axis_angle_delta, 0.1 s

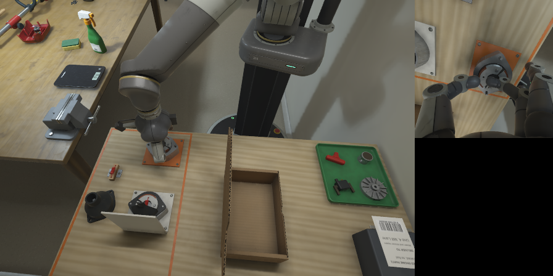R 571 -218 911, 2 1 -100, -86 -51 -2, 10, tips 0 -19 159, 30 96 176, 0 14 160, -30 94 176. Camera 872 70 1522, -53 -22 -82, -38 93 -1

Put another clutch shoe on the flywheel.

position: 0.0 0.0 -0.1; gripper: 0.8; thumb: 0.0 -0.1 -0.1; index: 0.0 0.0 0.0; ring: 0.0 0.0 0.0
